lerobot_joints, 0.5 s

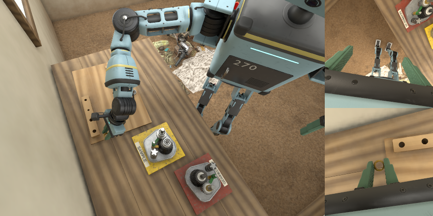R joints 105 67 -110 93 -126 59 85, 541 -514 865, 37 -33 -87, -66 -75 0, 23. L joints 120 40 -67 113 110 -114 79, 395 177 1181, 0 0 -100, 0 -100 0, 110. Torso joints 460. Base. Camera 724 -252 1624, -47 -9 -88, -34 93 9
{"right_j1.pos": 104.9, "right_j2.pos": 66.6, "right_j3.pos": -110.0, "right_j4.pos": 92.7, "right_j5.pos": -126.3, "right_j6.pos": 58.5, "right_j7.pos": 84.6, "right_grip.pos": 21, "left_j1.pos": 119.5, "left_j2.pos": 39.7, "left_j3.pos": -66.7, "left_j4.pos": 112.6, "left_j5.pos": 109.7, "left_j6.pos": -113.8, "left_j7.pos": 78.8, "left_grip.pos": 100, "t1.pos": 460.2, "forward.pos": 0.0, "left.pos": 0.0, "turn_left.pos": 0.0}

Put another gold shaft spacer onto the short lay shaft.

{"right_j1.pos": 107.9, "right_j2.pos": 51.4, "right_j3.pos": -109.5, "right_j4.pos": 90.9, "right_j5.pos": -123.8, "right_j6.pos": 67.7, "right_j7.pos": 93.7, "right_grip.pos": 0, "left_j1.pos": 119.7, "left_j2.pos": 39.7, "left_j3.pos": -66.5, "left_j4.pos": 112.6, "left_j5.pos": 109.9, "left_j6.pos": -113.9, "left_j7.pos": 78.9, "left_grip.pos": 100, "t1.pos": 459.4, "forward.pos": -0.1, "left.pos": 0.1, "turn_left.pos": 0.0}
